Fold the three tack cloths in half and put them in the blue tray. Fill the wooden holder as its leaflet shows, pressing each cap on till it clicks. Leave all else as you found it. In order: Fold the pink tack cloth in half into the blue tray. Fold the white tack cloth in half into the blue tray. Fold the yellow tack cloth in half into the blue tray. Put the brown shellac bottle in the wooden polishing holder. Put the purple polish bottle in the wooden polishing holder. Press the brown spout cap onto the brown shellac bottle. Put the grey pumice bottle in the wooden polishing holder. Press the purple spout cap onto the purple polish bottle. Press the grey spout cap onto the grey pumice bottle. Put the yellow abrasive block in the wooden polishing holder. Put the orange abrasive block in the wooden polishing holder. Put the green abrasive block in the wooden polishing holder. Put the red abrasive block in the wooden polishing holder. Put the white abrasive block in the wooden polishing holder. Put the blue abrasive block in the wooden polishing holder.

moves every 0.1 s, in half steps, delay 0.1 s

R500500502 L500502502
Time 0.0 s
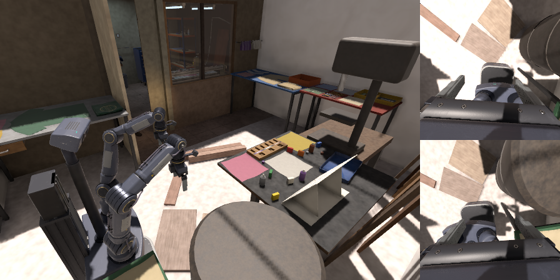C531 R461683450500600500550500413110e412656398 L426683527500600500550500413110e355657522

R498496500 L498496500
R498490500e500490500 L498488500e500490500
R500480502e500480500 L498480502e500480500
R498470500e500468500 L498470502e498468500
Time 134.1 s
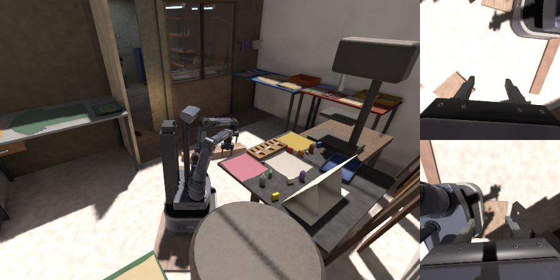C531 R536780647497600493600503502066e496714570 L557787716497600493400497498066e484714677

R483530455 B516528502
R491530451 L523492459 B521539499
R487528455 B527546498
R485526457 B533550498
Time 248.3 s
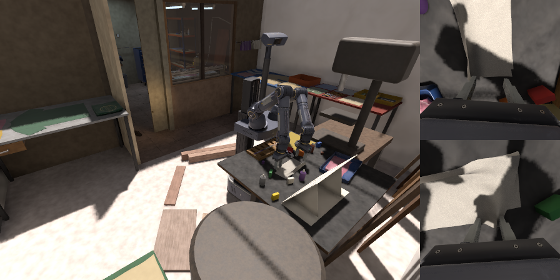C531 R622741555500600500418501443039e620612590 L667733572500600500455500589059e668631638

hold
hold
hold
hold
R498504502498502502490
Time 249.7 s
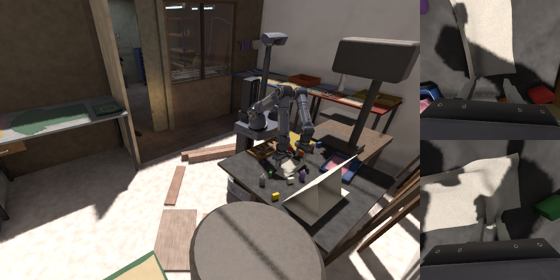C531 R622741555500600500418500443018e620612590 L667733572500600500455500589059e668631638

R496504502500500502496
hold
hold
hold
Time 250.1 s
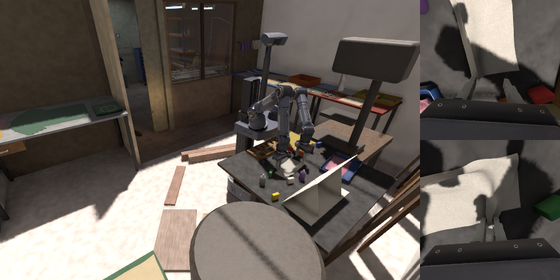C531 R622741555500600500418500443014e620612590 L667733572500600500455500589059e668631638

hold
hold
R498504504500502502493
R498504504500502502493
R498504504500500500494
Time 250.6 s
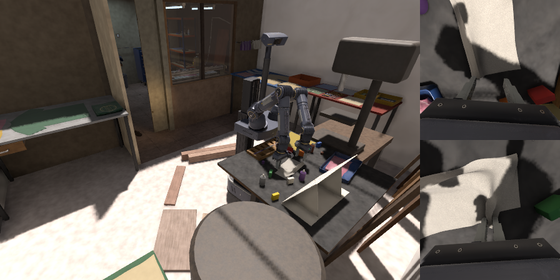C531 R622741555500600500418500443011e620612590 L667733572500600500455500589059e668631638

R498504502500500500494
R498504502500500502494
hold
hold
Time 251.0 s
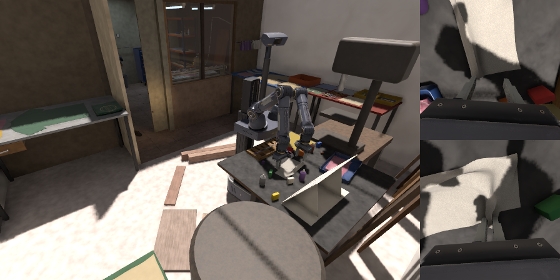C531 R622741555500600500418500443011e620612590 L667733572500600500455500589059e668631638

R498500504 L500498506
R498498504 L500496508
R498494502 L499496510
R498492504500502500500 L499496512
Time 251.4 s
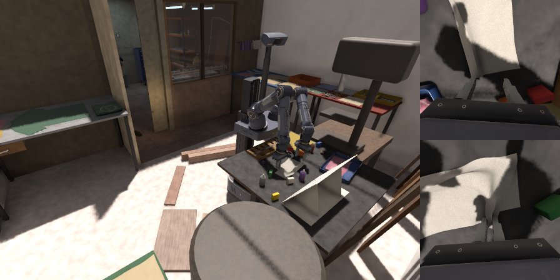C531 R622741555500600500418500443010e620612590 L667733573500600500455500589059e668630638

R501492514500506500500 L499496514
R500492526500512500500 L499496512
R500494530498514500500 L499496512
R498494530498516500500 L499496512
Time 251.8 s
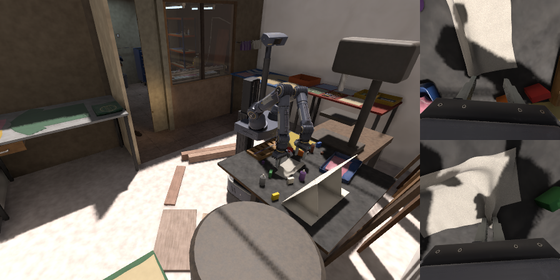C531 R621739558500600500415500448010e621610592 L667733575500600500455500589059e668628639

R500494532500516500500 L497496512
R500494532500516500500 L497498512
R500496530500514500500 L499498512
R500496530500514500500 L499496512
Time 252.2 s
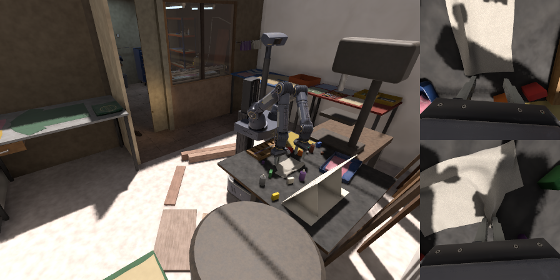C531 R621739564500600499409500459010e621608596 L667732578500600500455500589059e668626640

R500496530500516500500 L499496512
R500494530500516500500 L499496512
R500494532500516500500 L499496512
R500496530500514500500 L497496512
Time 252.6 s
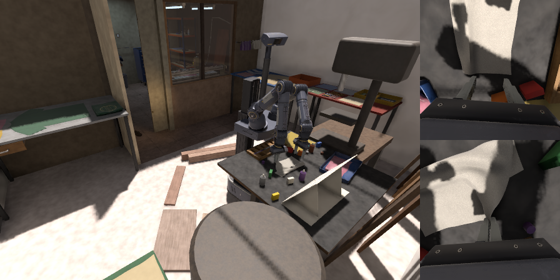C531 R621738569500600500405500469002e622606598 L667732579500600500455500589059e668625641

R499498520500508500500
R500498508
hold
R500498502500500500500
R500498502
